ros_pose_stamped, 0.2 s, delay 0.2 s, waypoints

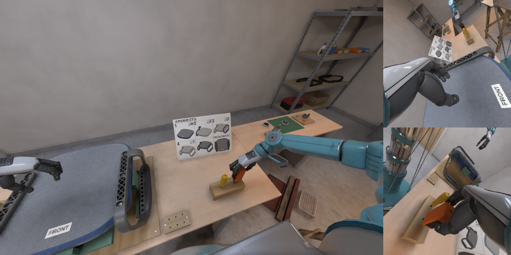R 356 -364 196, 5 4 -100, 14 99 4, 56, tips 14 11 124, 21 82 125, 4 82 126. L 424 371 386, 0 0 -100, -39 92 0, 50, tips 15 -14 124, 21 -79 125, 4 -79 125. Base. Head -17 41. Camera 102 -25 787, 72 -22 -66, -30 -95 0
right_pose: {position: {x: 0.3563, y: -0.3642, z: 0.1962}, orientation: {x: 0.068, y: 0.997, z: 0.021, w: 0.023}}
right_gripper: {position: 0.0562}
right_thumb: {thumb_x: 0.0144, thumb_y: 0.0109, thumb_z: 0.1240}
right_index: {index_x: 0.0212, index_y: 0.0819, index_z: 0.1253}
right_middle: {middle_x: 0.0043, middle_y: 0.0822, middle_z: 0.1255}
left_pose: {position: {x: 0.4244, y: 0.3714, z: 0.3856}, orientation: {x: -0.201, y: 0.980, z: -0.001, w: 0.000}}
left_gripper: {position: 0.0498}
left_thumb: {thumb_x: 0.0150, thumb_y: -0.0144, thumb_z: 0.1239}
left_index: {index_x: 0.0208, index_y: -0.0790, index_z: 0.1251}
left_middle: {middle_x: 0.0038, middle_y: -0.0794, middle_z: 0.1251}
base: {forward: 0.0000, left: 0.0000, turn_left: 0.000}
head: {pan: -0.302, tilt: 0.721}

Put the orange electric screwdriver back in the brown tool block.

right_pose: {position: {x: 0.3561, y: -0.3642, z: 0.2866}, orientation: {x: 0.068, y: 0.997, z: 0.022, w: 0.021}}
right_thumb: {thumb_x: 0.0145, thumb_y: 0.0107, thumb_z: 0.1240}
right_index: {index_x: 0.0217, index_y: 0.0825, index_z: 0.1253}
right_middle: {middle_x: 0.0043, middle_y: 0.0821, middle_z: 0.1252}
left_pose: {position: {x: 0.4246, y: 0.3714, z: 0.3857}, orientation: {x: -0.201, y: 0.980, z: -0.001, w: 0.000}}
left_gripper: {position: 0.0500}
left_thumb: {thumb_x: 0.0148, thumb_y: -0.0145, thumb_z: 0.1239}
left_index: {index_x: 0.0208, index_y: -0.0784, index_z: 0.1251}
left_middle: {middle_x: 0.0039, middle_y: -0.0786, middle_z: 0.1250}
base: {forward: 0.0000, left: 0.0005, turn_left: 0.000}
head: {pan: -0.318, tilt: 0.707}
